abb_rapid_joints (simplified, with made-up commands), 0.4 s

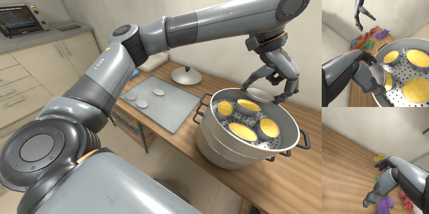R joints 81 138 -63 116 -77 71 -152, 400 -442 309, 1 0 -100, 90 -43 1, 96, tips 17 -13 122, 29 106 123, 6 107 125, -18 107 121. L joints 96 38 -62 89 117 -69 -24, 518 -120 262, 0 -2 -100, 11 99 -2, 79, tips 17 2 123, 28 -93 124, 6 -93 125, -14 -43 56. Torso joints 570. Base. Camera 118 38 502, 57 32 -76, 49 -87 0
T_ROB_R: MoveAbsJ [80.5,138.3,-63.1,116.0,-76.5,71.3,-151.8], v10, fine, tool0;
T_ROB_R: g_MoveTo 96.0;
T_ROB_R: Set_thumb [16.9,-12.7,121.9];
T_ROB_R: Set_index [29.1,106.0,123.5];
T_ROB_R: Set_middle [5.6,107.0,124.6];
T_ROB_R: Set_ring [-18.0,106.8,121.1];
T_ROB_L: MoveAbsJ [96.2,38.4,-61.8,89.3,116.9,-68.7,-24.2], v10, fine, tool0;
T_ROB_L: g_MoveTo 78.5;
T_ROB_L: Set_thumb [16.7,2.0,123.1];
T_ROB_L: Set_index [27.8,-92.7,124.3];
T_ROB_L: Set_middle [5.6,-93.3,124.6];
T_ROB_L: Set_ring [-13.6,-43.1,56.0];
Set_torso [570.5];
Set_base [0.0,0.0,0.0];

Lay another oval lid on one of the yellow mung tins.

T_ROB_R: MoveAbsJ [80.5,138.3,-63.2,116.2,-76.6,71.1,-151.6], v10, fine, tool0;
T_ROB_R: Set_thumb [16.8,-12.7,121.9];
T_ROB_L: MoveAbsJ [94.9,39.3,-62.6,91.3,115.9,-66.6,-23.8], v20, fine, tool0;
T_ROB_L: g_MoveTo 64.0;
T_ROB_L: Set_thumb [17.2,-10.0,124.1];
T_ROB_L: Set_index [27.8,-86.6,124.8];
T_ROB_L: Set_middle [5.6,-88.0,124.5];
T_ROB_L: Set_ring [-13.4,-43.2,56.1];
Set_torso [571.8];
